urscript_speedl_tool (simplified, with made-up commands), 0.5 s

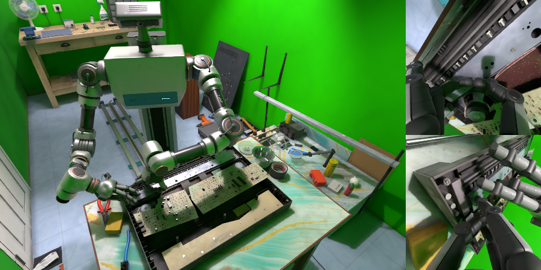R -307 818 614, 78 62 8, 58 -77 28, 0, tips 0 27 136, 23 10 155, 0 34 156, -23 9 155. L -218 826 667, -12 99 3, 95 12 -29, 0, tips 0 10 130, 23 -94 137, 0 -8 131, -23 -93 137. Base. Camera 882, 0 61 79, 100 0 0

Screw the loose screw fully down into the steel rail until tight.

right: speedl(in_tool([0.000, 0.000, 0.000, 0.00, 0.00, 0.00]), a=5)
right: rq_move(255)
right: set_thumb([0.000, 0.000, 0.000])
right: set_index([0.000, -0.002, 0.000])
right: set_middle([0.000, 0.000, 0.000])
right: set_ring([0.000, 0.000, 0.000])
left: speedl(in_tool([0.001, 0.001, 0.000, 0.01, 0.19, 1.63]), a=5)
left: rq_move(255)
left: set_thumb([0.000, 0.000, 0.000])
left: set_index([0.000, 0.021, 0.010])
left: set_middle([0.000, 0.000, 0.000])
left: set_ring([0.000, 0.018, 0.010])
set_base([0.000, 0.000, 0.000])
